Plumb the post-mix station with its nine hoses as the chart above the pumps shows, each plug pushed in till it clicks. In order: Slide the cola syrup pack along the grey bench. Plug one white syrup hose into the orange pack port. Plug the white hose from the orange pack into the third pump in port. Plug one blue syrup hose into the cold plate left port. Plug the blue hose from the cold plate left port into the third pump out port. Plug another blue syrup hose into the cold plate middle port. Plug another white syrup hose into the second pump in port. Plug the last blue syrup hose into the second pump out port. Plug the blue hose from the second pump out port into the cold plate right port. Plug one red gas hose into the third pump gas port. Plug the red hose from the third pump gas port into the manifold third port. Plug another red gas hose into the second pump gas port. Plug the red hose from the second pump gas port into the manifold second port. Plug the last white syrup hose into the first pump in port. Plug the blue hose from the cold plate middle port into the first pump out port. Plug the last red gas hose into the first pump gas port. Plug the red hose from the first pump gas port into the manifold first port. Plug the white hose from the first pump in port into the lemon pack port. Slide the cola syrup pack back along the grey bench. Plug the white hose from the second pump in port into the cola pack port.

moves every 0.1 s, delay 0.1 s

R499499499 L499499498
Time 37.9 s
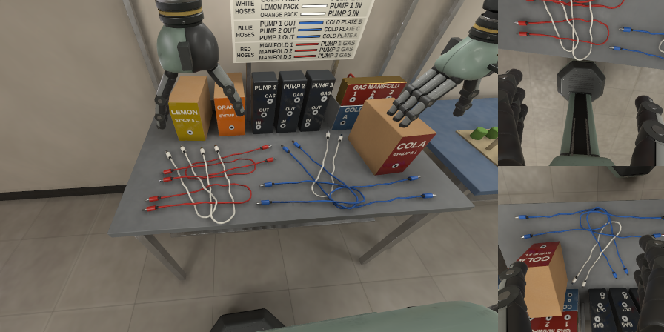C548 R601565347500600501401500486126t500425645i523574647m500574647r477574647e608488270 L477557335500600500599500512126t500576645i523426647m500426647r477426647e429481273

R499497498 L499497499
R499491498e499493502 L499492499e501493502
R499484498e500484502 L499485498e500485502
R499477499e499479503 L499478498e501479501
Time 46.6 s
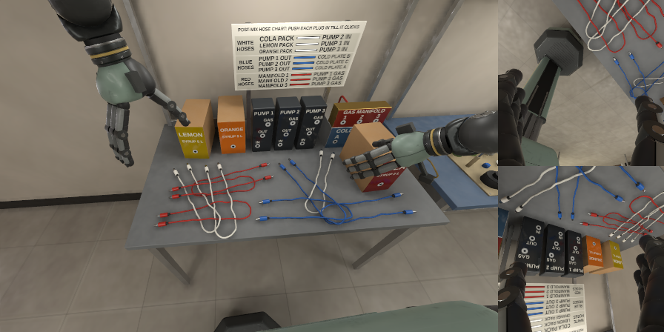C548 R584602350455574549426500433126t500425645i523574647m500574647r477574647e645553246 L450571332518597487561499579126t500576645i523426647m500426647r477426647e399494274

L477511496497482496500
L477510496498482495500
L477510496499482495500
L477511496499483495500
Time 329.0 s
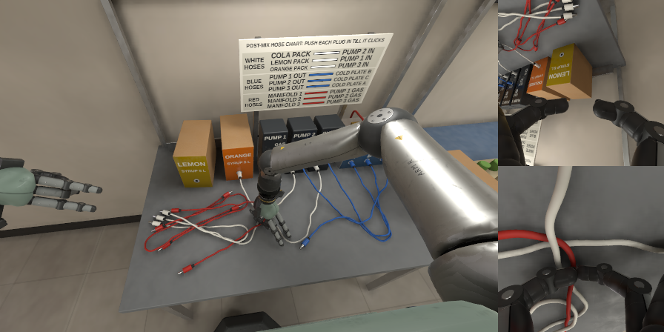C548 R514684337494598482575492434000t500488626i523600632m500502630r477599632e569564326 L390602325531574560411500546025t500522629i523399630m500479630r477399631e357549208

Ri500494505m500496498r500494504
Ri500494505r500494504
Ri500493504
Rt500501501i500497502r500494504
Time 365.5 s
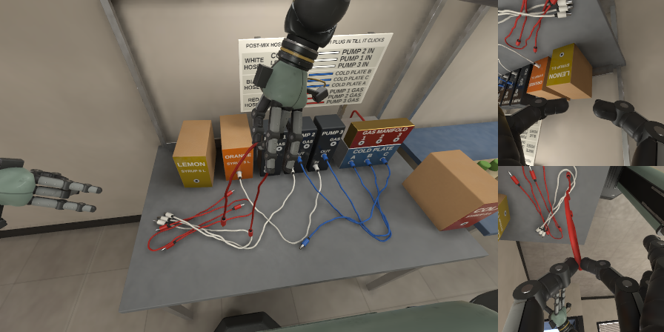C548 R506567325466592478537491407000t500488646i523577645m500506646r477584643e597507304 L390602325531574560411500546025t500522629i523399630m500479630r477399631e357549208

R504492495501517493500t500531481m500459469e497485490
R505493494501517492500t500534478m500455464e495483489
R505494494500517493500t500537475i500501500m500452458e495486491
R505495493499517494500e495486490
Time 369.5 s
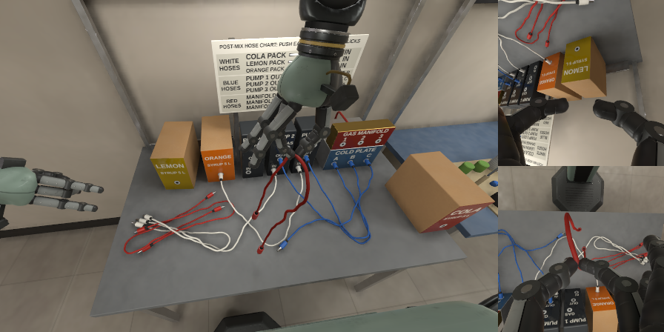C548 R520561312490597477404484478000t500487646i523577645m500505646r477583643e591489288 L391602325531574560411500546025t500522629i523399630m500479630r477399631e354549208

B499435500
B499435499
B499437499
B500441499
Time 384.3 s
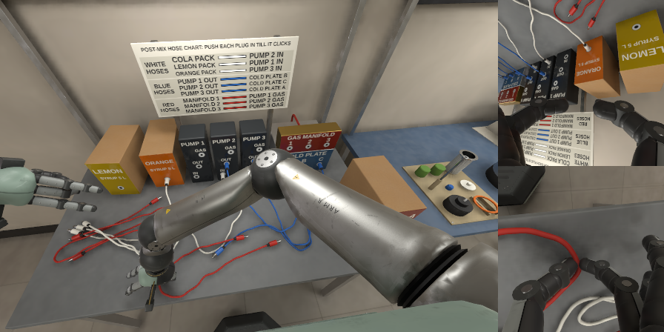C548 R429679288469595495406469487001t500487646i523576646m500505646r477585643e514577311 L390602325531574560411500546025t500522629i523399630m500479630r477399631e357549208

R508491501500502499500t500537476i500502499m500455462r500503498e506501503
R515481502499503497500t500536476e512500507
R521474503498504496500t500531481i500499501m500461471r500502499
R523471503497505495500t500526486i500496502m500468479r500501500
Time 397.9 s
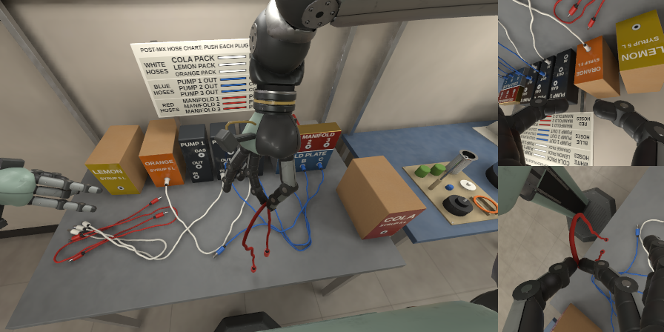C548 R508575297495591458428526565000t500487646i523577645m500504646r477588641e586502305 L390602325531574560411500546025t500522629i523399630m500479630r477399631e357549208

hold
hold
hold
hold
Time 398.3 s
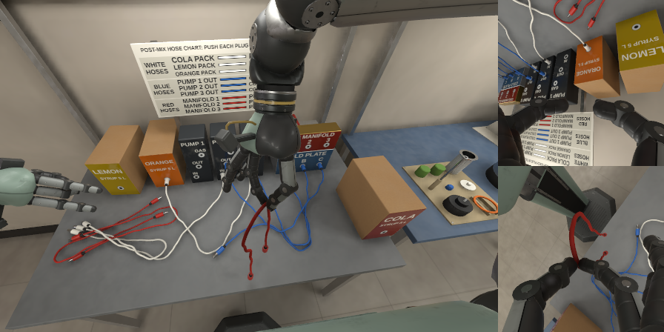C548 R508575297495591458428526565000t500487646i523577645m500504646r477588641e586502305 L390602325531574560411500546025t500522629i523399630m500479630r477399631e357549208

hold
hold
hold
hold
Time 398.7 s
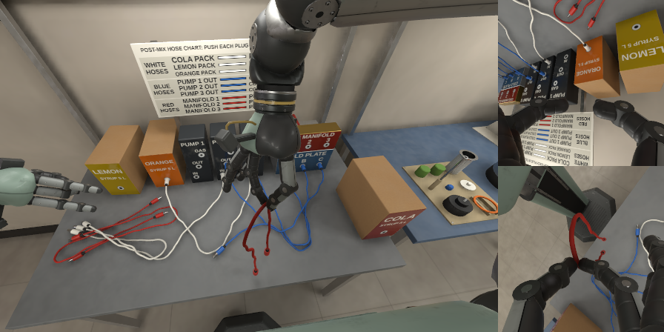C548 R508575297495591458428526565000t500487646i523577645m500504646r477588641e586502305 L390602325531574560411500546025t500522629i523399630m500479630r477399631e357549208

hold
hold
hold
hold
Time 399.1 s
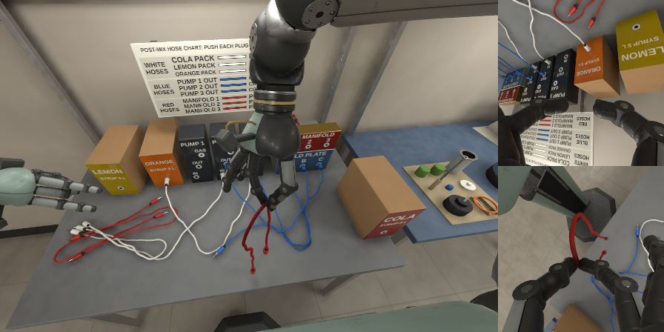C548 R508575297495591458428526565000t500487646i523577645m500504646r477588641e586502305 L390602325531574560411500546025t500522629i523399630m500479630r477399631e357549208

hold
hold
hold
hold
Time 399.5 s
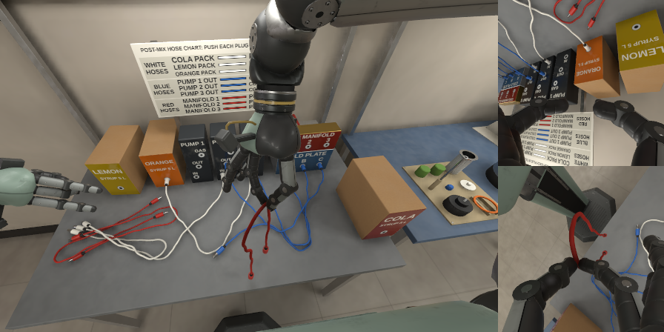C548 R508575297495591458428526565000t500487646i523577645m500504646r477588641e586502305 L390602325531574560411500546025t500522629i523399630m500479630r477399631e357549208

hold
hold
hold
hold
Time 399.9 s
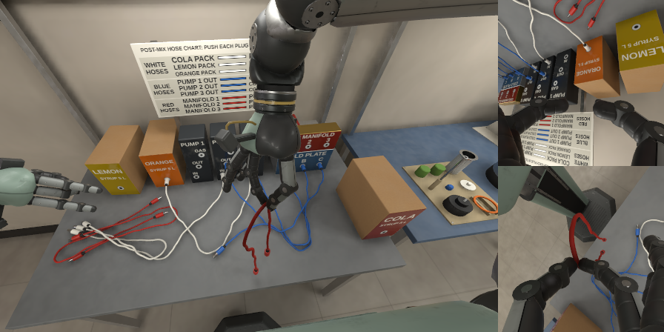C548 R508575297495591458428526565000t500487646i523577645m500504646r477588641e586502305 L390602325531574560411500546025t500522629i523399630m500479630r477399631e357549208

hold
hold
hold
hold
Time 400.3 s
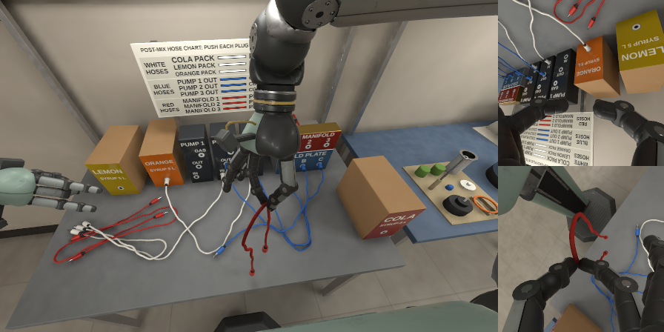C548 R508575297495591458428526565000t500487646i523577645m500504646r477588641e586502305 L390602325531574560411500546025t500522629i523399630m500479630r477399631e357549208

hold
hold
hold
hold
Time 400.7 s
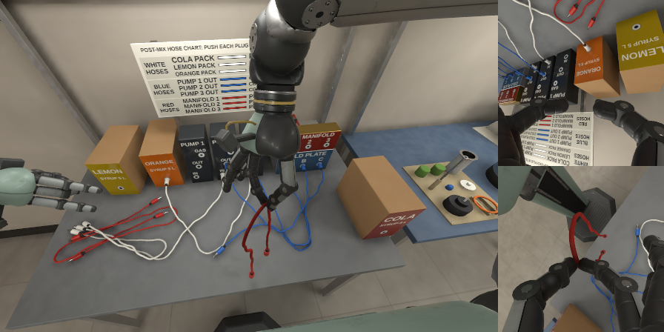C548 R508575297495591458428526565000t500487646i523577645m500504646r477588641e586502305 L390602325531574560411500546025t500522629i523399630m500479630r477399631e357549208

hold
hold
hold
hold
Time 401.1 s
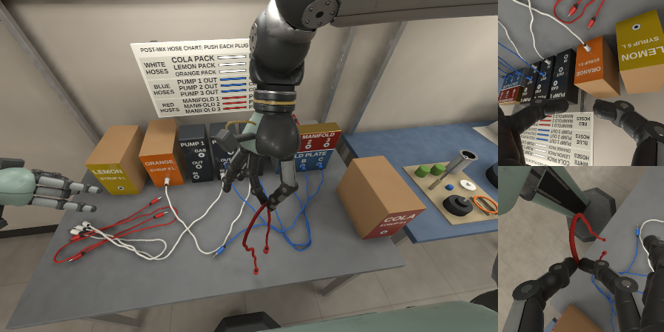C548 R508575297495591458428526565000t500487646i523577645m500504646r477588641e586502305 L390602325531574560411500546025t500522629i523399630m500479630r477399631e357549208

hold
hold
hold
hold
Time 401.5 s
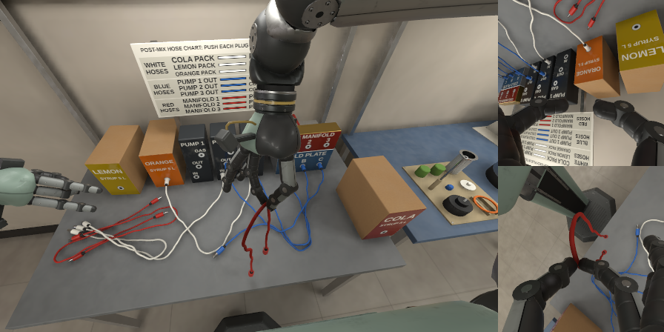C548 R508575297495591458428526565000t500487646i523577645m500504646r477588641e586502305 L390602325531574560411500546025t500522629i523399630m500479630r477399631e357549208

hold
hold
hold
hold
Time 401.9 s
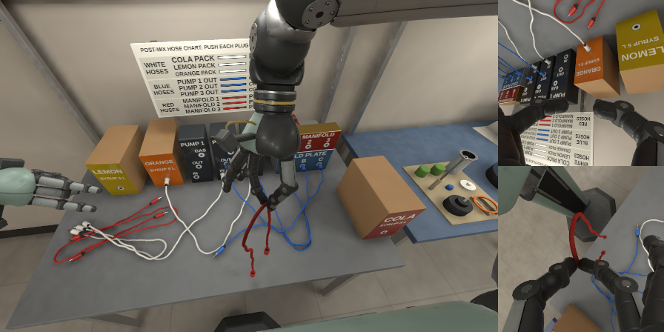C548 R508575297495591458428526565000t500487646i523577645m500504646r477588641e586502305 L390602325531574560411500546025t500522629i523399630m500479630r477399631e357549208

hold
hold
hold
hold
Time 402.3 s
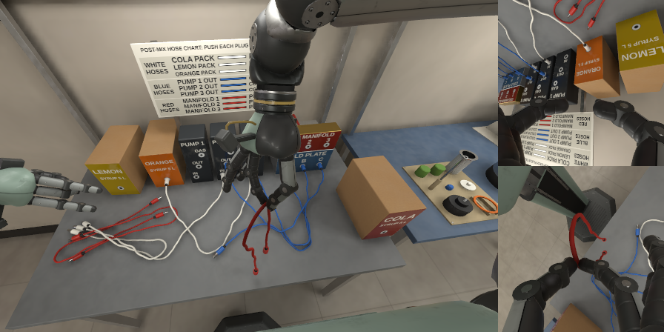C548 R508575297495591458428526565000t500487646i523577645m500504646r477588641e586502305 L390602325531574560411500546025t500522629i523399630m500479630r477399631e357549208

hold
hold
hold
hold
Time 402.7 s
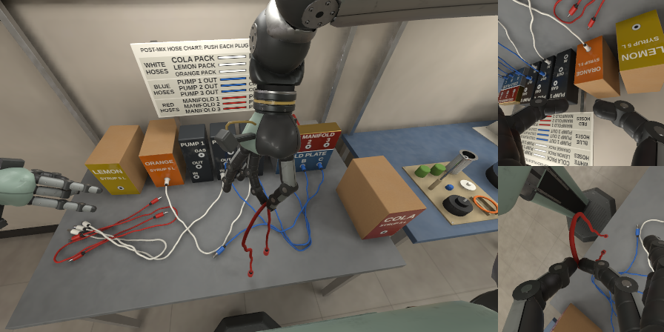C548 R508575297495591458428526565000t500487646i523577645m500504646r477588641e586502305 L390602325531574560411500546025t500522629i523399630m500479630r477399631e357549208

hold
hold
hold
hold
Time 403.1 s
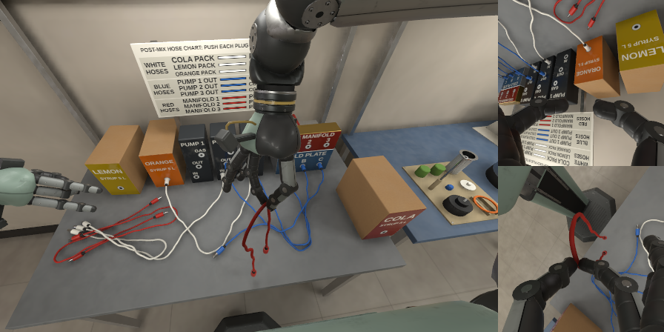C548 R508575297495591458428526565000t500487646i523577645m500504646r477588641e586502305 L390602325531574560411500546025t500522629i523399630m500479630r477399631e357549208

hold
hold
hold
hold
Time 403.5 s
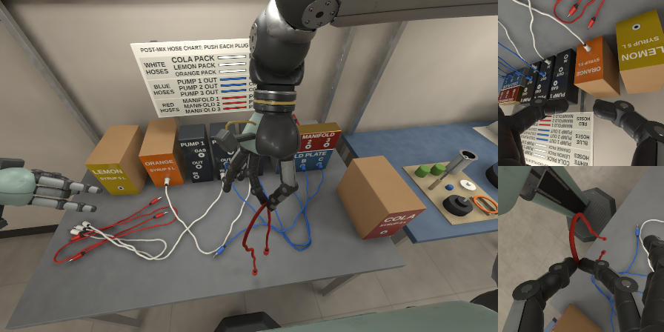C548 R508575297495591458428526565000t500487646i523577645m500504646r477588641e586502305 L390602325531574560411500546025t500522629i523399630m500479630r477399631e357549208

hold
hold
hold
hold
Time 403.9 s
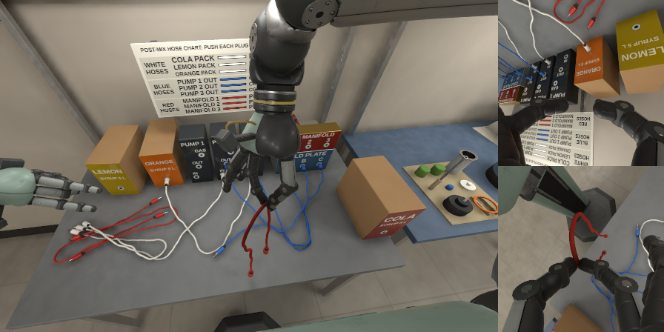C548 R508575297495591458428526565000t500487646i523577645m500504646r477588641e586502305 L390602325531574560411500546025t500522629i523399630m500479630r477399631e357549208

hold
hold
hold
hold
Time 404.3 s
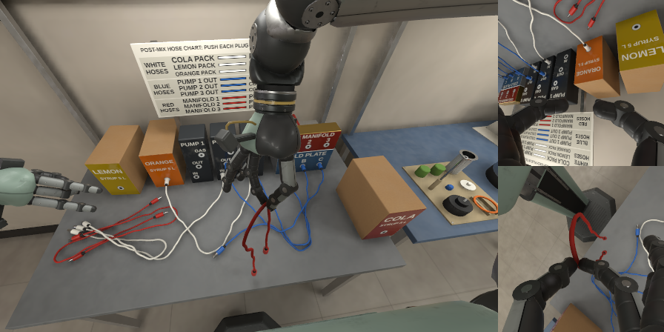C548 R508575297495591458428526565000t500487646i523577645m500504646r477588641e586502305 L390602325531574560411500546025t500522629i523399630m500479630r477399631e357549208

hold
hold
hold
hold
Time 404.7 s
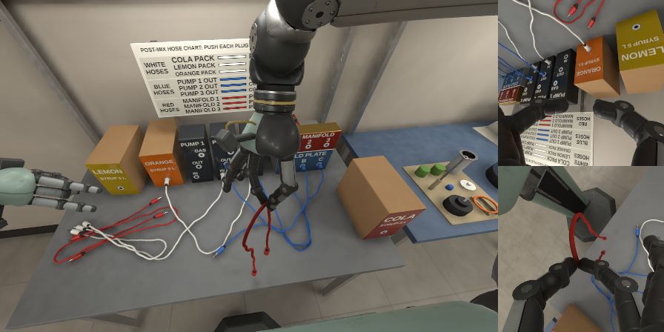C548 R508575297495591458428526565000t500487646i523577645m500504646r477588641e586502305 L390602325531574560411500546025t500522629i523399630m500479630r477399631e357549208

hold
hold
hold
hold
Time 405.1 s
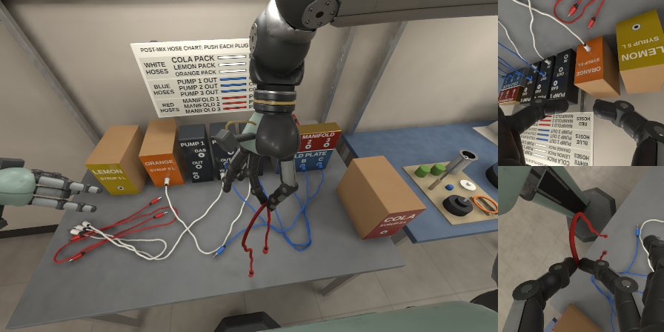C548 R508575297495591458428526565000t500487646i523577645m500504646r477588641e586502305 L390602325531574560411500546025t500522629i523399630m500479630r477399631e357549208

hold
hold
hold
hold
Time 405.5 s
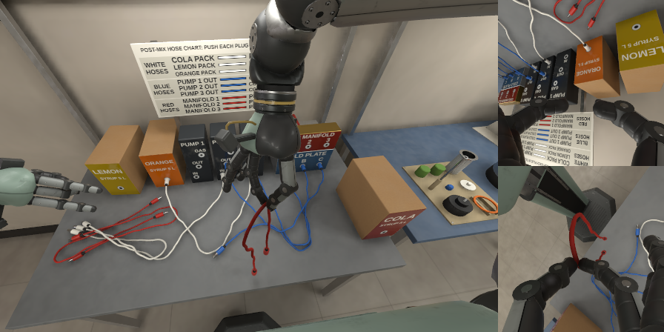C548 R508575297495591458428526565000t500487646i523577645m500504646r477588641e586502305 L390602325531574560411500546025t500522629i523399630m500479630r477399631e357549208

hold
hold
hold
hold
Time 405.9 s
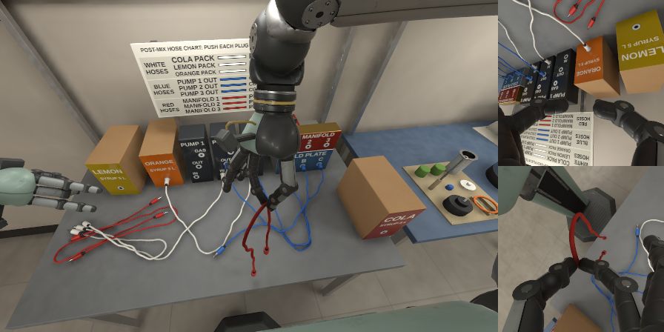C548 R508575297495591458428526565000t500487646i523577645m500504646r477588641e586502305 L390602325531574560411500546025t500522629i523399630m500479630r477399631e357549208

hold
hold
hold
hold
